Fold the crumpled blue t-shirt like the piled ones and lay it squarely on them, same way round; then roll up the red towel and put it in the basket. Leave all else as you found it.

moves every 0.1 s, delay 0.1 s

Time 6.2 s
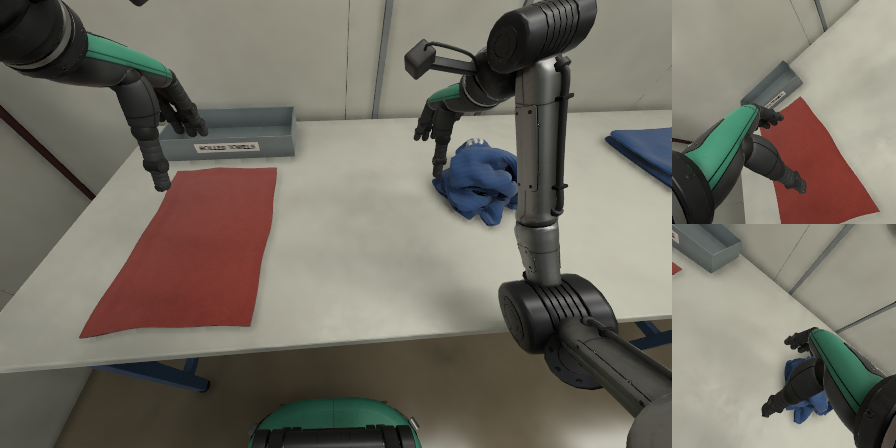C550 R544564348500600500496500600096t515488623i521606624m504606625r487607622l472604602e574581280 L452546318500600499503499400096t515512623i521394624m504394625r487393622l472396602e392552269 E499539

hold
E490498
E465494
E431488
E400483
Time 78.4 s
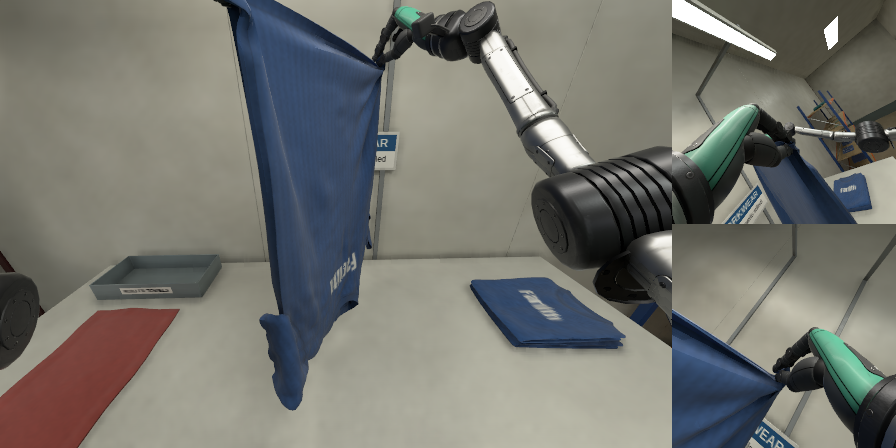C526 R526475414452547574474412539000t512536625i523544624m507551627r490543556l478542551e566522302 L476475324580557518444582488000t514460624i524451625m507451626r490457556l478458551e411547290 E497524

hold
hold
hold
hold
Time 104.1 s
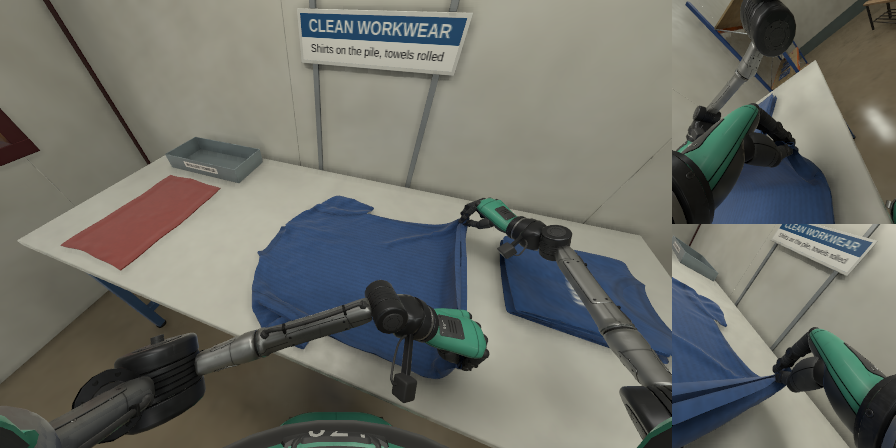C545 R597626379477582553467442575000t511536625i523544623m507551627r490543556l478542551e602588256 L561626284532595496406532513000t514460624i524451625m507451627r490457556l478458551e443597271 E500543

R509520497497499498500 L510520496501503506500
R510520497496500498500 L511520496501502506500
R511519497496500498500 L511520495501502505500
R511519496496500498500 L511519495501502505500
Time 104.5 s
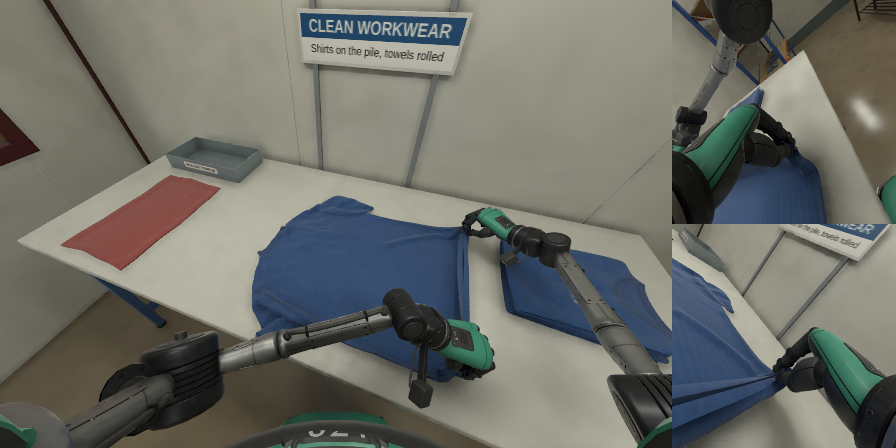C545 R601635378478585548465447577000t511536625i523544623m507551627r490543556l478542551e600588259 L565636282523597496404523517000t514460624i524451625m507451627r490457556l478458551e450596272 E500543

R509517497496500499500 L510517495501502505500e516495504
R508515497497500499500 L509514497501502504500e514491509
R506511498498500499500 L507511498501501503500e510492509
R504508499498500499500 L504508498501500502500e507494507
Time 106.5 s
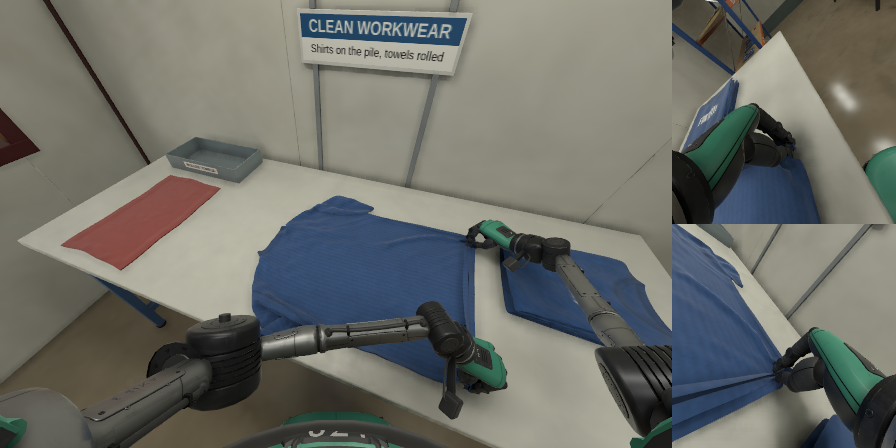C545 R608647376483591538462459583000t511536625i523544623m507551627r490543556l478542551e599585266 L572648279507600498403507525000t514459624i524451625m507451627r490457556l478458551e463591276 E500543

hold
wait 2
Rt510547474i493484491m496476484 Lt507458475i492521489
Rt507535483i497493495m497485489r500499502l500499501 Lt505470484i495512494m498513490r500501502l500501501
Rt504509496i501510501m499504497r500499504l501498505 L501500500t502495496i500492500m500494497r500501504l500501503
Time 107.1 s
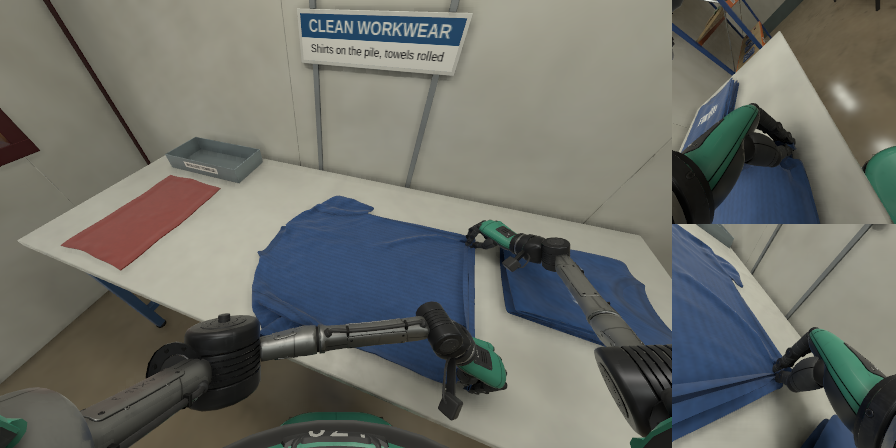C545 R608647376483591538462459583000t511536625i523544623m507551627r490543556l478542551e599585266 L571648279507600498403507525000t514460624i524451625m507451627r490457556l478458551e463591276 E500543

Rt503489499i501522502m499518499r500497507 Lt502515500i501482501m500481500r500502508l501503506
R500500500t504485500i501522502m499517499r500498507l500499504 Lt502519501i503482500m500480499l501502507
Rt502483500i499520500m499515499r500499505 Lt500520502i501485499m500484500
Rt501493500i499508500m500505500r500500502l500500502 Lt500508500i500494499m500495499r500500502
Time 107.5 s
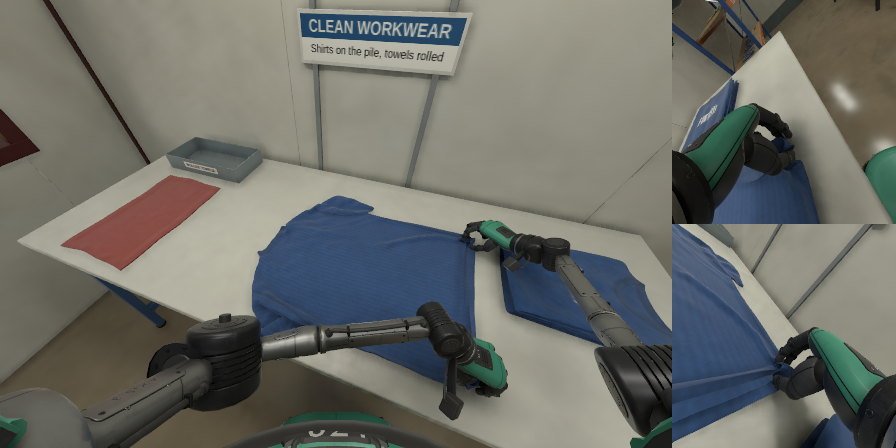C545 R608647376483591537462459583026t515526624i524566626m506568625r490540564l479539556e599585266 L572648279507600498403507525025t515473624i524433626m506432625r490460564l479461558e464591276 E500543

Rt500499500i499502500m500500501r500500502 Lt500501500i500499500r500500502
Ri500498500m500498500l500500502 Lm500502500
Rm500499500
hold
Rl501500501
hold
R500500499 L500500499
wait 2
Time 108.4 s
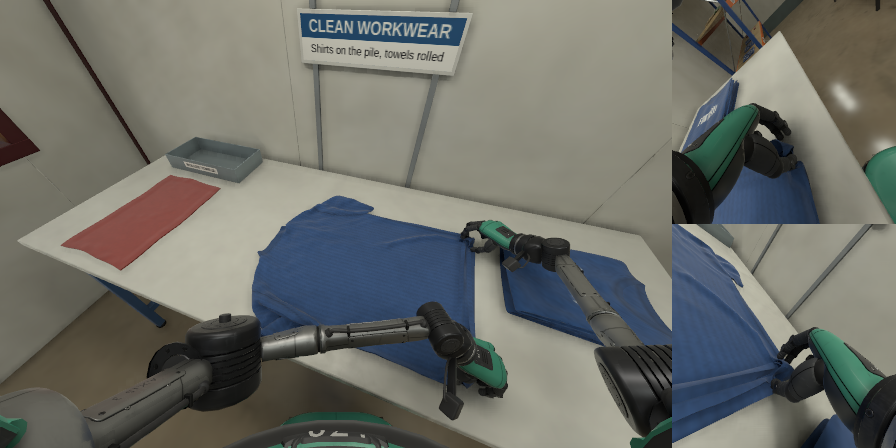C545 R608647375483591537462459583032t515523624i524570625m506570625r490540566l479539559e599585266 L572648279507600498403507525031t515476624i524430626m506430625r490460566l479461559e464591276 E500543

L500500500
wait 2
R500496500t500497500i500503500m500503500 L500496500t500503500i500497500m500497500
R499492500t500491500i500509500m500509500 L500492500t500509500i500491500m500491500
R500487499501500501500t500491500i500510500m500509500 L500487500t500510500i500490500m500490500
R500484498 L500484499
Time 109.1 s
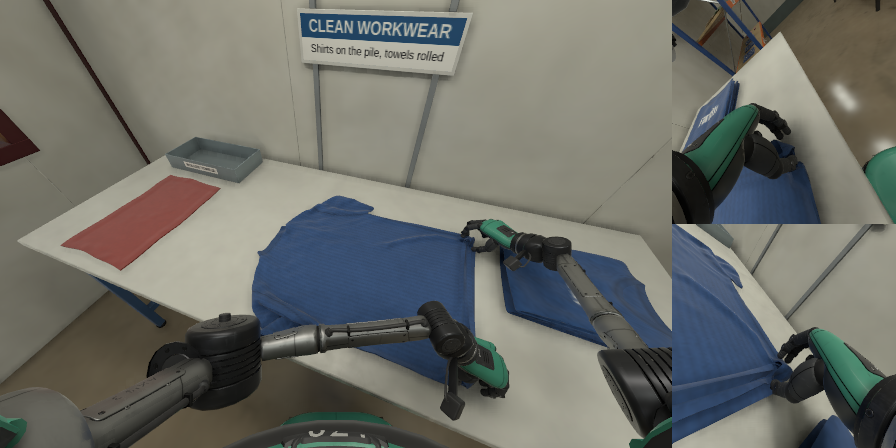C545 R608645375483591538462459583039t515520624i524574625m506574625r490540566l479539559e599585265 L572646279507600498403507525038t515479624i524426626m506427625r490460566l479461559e463591277 E500543

R501480499502500501500e511496490 L500480499e498492511
R500479499502499501500m500501500 L500479499e498487516
R500478499502499501500 L500478499e499488513
R500478499502500501500 L500478499
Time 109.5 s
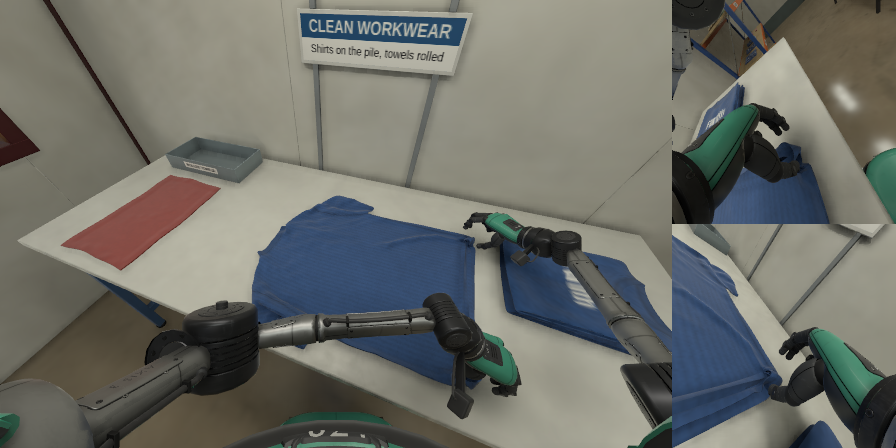C545 R608637375482590540462456582051t515514624i524580625m506580625r490540566l479539559e604584261 L572638279507600499403507525052t515486624i524420626m507420625r490460566l479461559e462587281 E500543

R500479499 L500480500
R500483499501500501500 L500484499
R500487499 L500487499e500494506
R500491500501500501500 L500491500e500492507
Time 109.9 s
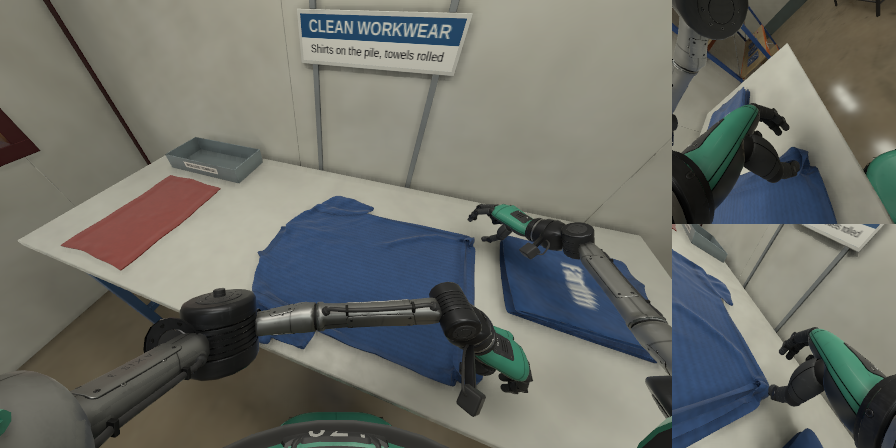C545 R608629375481589542463454581052t515514624i524581625m506580625r490540566l479539559e607583258 L572630279507600498403507525052t515487624i524419626m507420625r490460566l479461559e462585284 E500543

R500495500 L500495500e500495505
hold
hold
hold
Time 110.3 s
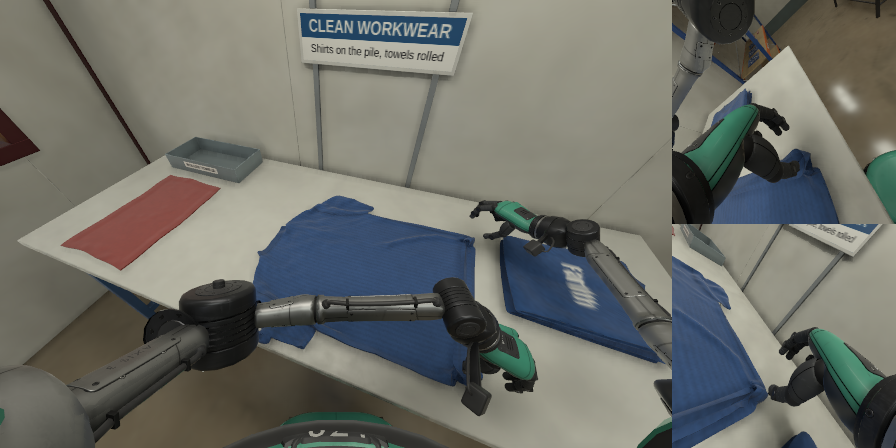C545 R608626375480588542463453580052t515514624i524581625m506580625r490540566l479539559e608582257 L572628278507600498403507525052t515487624i524419626m507420625r490460566l479461559e462583285 E500543

hold
hold
R499498498499500499500 L493498503500498500500
R498496495498500499500 L485496507500496501500
R496493492497501498500 L477494511500494501500
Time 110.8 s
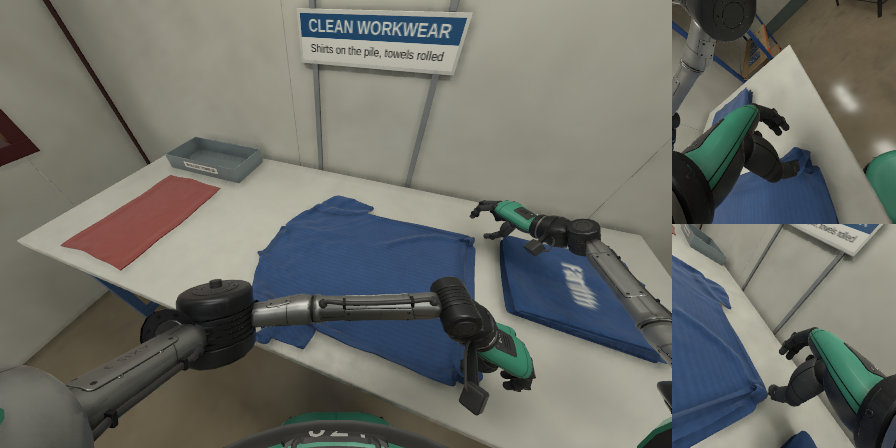C545 R608626374481589542463454581052t515514624i524581625m506580625r490540566l479539559e608582256 L570627279506600499403507523052t515487624i524419626m507420625r490460566l479461559e461583286 E500543

R495491490495502498500 L471491514500492501500
R495490488494502498500 L465490517500490501500
R495489487494501498500 L461489518499490502500
R494489486494501497500 L460489518499490502500
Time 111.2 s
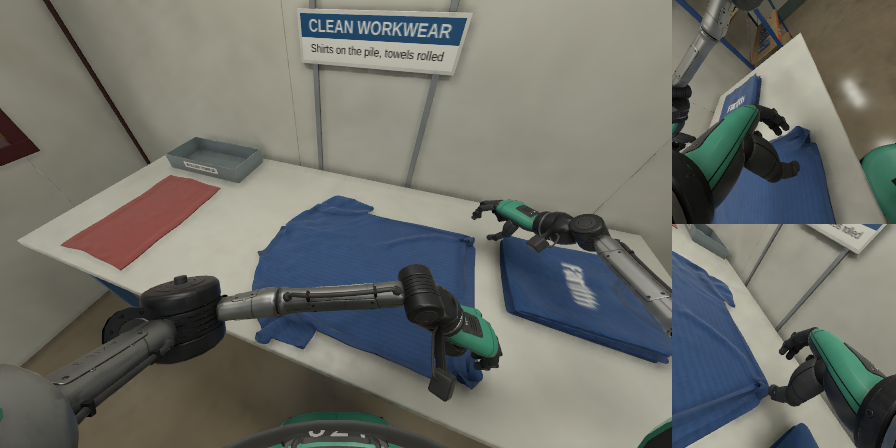C545 R607623369485592535464461585052t515514624i524581625m506580625r490540566l479539559e613578251 L557623286505600499401505510052t515487624i524419626m507420625r490460566l479461559e449583287 E500543

R494489486494502497500 L460489519500489502500
R494489486494502498500 L460489519500489502500
R494489486493502498500 L460489519500489502500
R494489486493502497500 L460488519500489502500
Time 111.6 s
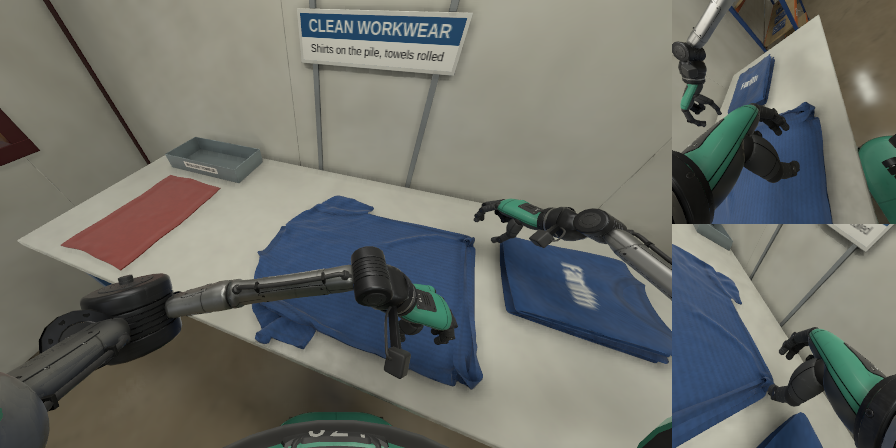C545 R604618363489596528465470589052t515514624i524581625m506580625r490540566l479539559e620571246 L539619294503600500400503494052t515487624i524419626m507420625r490460566l479461559e432582287 E500543

R494490486494502497500 L460489519499489502500
R494491487494501498500 L460490518499489502500
R494492488494501498500 L459492517500489502500e465487491
R493494488495501499500 L458494516500488501500
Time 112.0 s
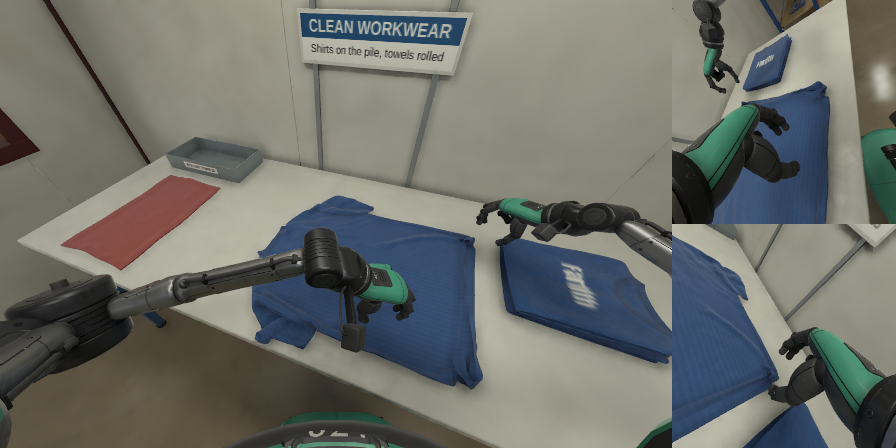C545 R602614357493598519466480592052t515514624i524581625m506580625r490540566l479539559e624563243 L522614302501600500403501478052t515487624i524419626m507420625r490460566l479461559e417578283 E500543

R492496489497501499500e506485496 L457496515500487501500
R491497490498501499500 L457498513500487501500
R491499490497501499500 L456500512500487501500
R491500491497501500500 L456500512500486500500
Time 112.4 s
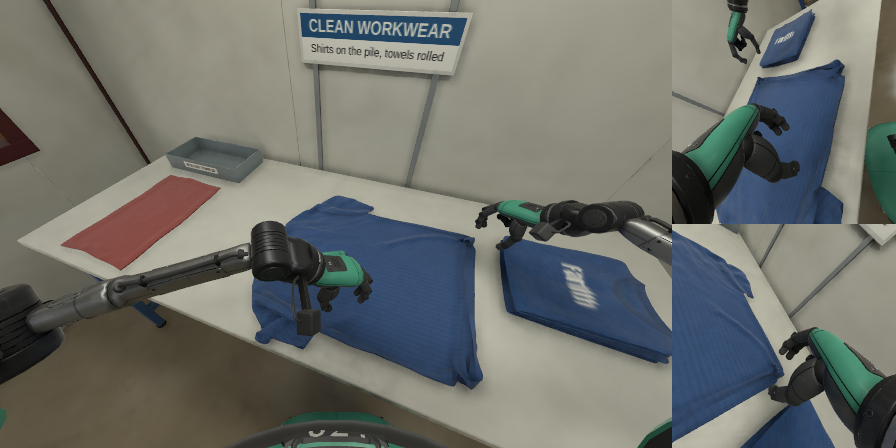C545 R599613352496599514467485593052t515514624i524581625m506580625r490540566l479539559e626557242 L503613308500600500409500459052t515487624i524419626m507420625r490460566l479461559e402573276 E500543

R492500491498501500500 L456500512500486500500
R492499491498501499500 L456500512499487501500
R491499491498501499500 L456500513499487501500
R491500490497501499500 L456500513500486500500
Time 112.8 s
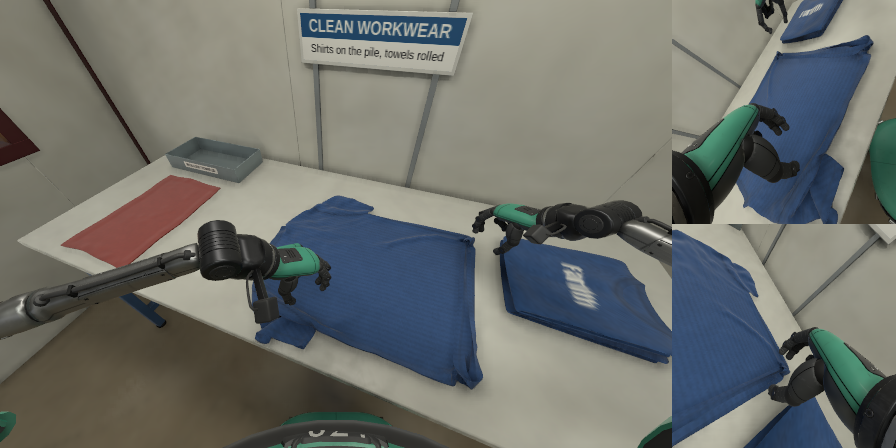C545 R595613348497599511469488594052t515514624i524581625m506580625r490540566l479539559e628554240 L484613313500600499419500442052t515487624i524419626m507420625r490460566l479461559e389566265 E500543

R492500491498501499500 L455500512500486500500
R492500491498501499500 L455500512500486500500
R491500490498501500500 L456500512500487501500
R491499491497502500500 L456500512500487501500
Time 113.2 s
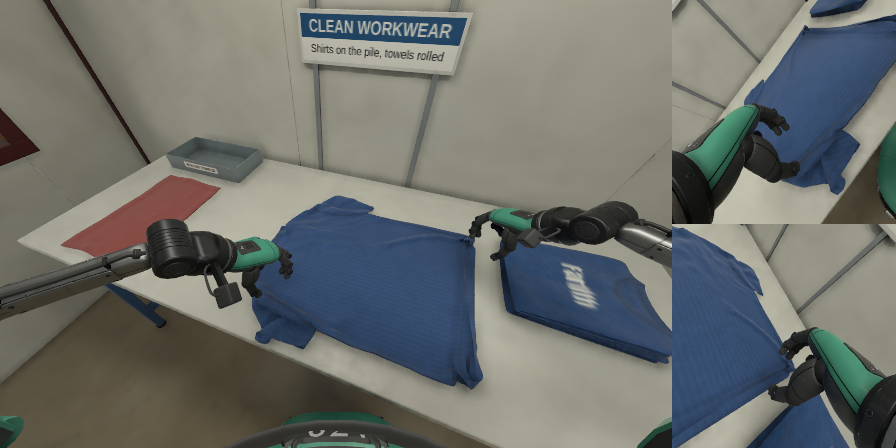C545 R591613344498600508470492595052t515514624i524581625m506580625r490540566l479539559e629551239 L465613318501600500433500426052t515487624i524419626m507420625r490460566l479461559e380556254 E500543

R491500491 L456500512500486500500
R491500491498501499500 L456500512500486500500
R492500491498501499500 L456500512500486500500
R492499491498501499500 L456500513500486501500
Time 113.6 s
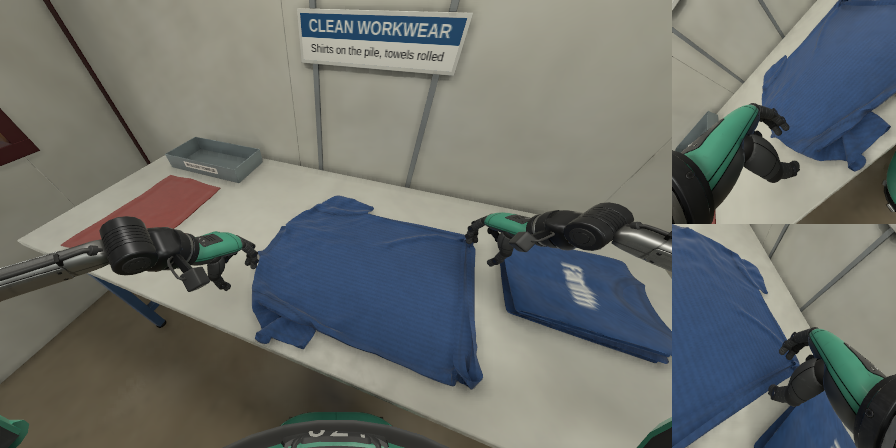C545 R588613340499600505472495596052t515514624i524581625m506580625r490540566l479539559e629548239 L446613324500600500449500414052t515487624i524419626m507420625r490460566l479461559e375547245 E500543

R492499491497501499500 L457499512500487501500
R492500491 L460499511500488500500
R493500493498501500500 L465500510500489500500
R495500495 L474500507500492500500
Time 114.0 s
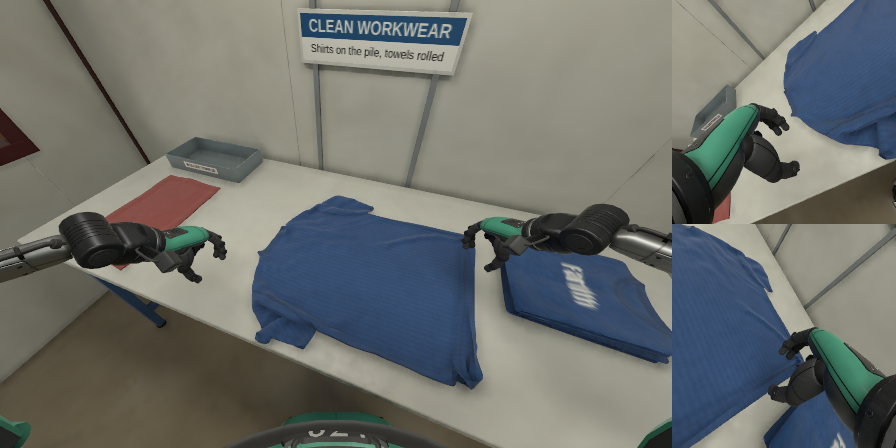C545 R584613336500600502474499596052t515514624i524581625m506580625r490540566l479539559e630545239 L428613329500600500467500406052t515487624i524419626m507420625r490460566l479461559e374540239 E500543

R496500496 L483500504500495500500
L491499503500497501500
hold
L500500500
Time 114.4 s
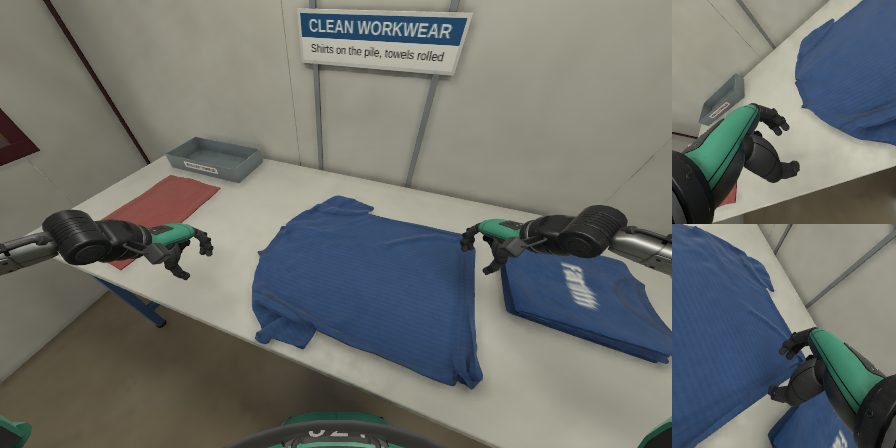C545 R583613334500600501474500597052t515514624i524581625m506580625r490540566l479539559e630544239 L422613330500600499474499404052t515487624i524419626m507420625r490460566l479461559e374538238 E500543

hold
B500500499
B497504491
B491512476
